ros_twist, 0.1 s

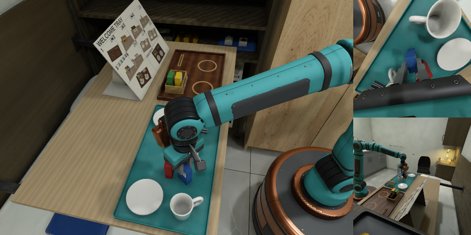R 644 281 78, 0 0 -100, 56 83 0, 24. Camera 544 644 727, 20 -64 -74, -96 -27 -4

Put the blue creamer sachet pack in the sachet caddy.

twist: {linear: {x: 0.000, y: 0.000, z: 0.000}, angular: {x: -0.02, y: 0.02, z: 0.00}}
gripper: {position: 0.021}
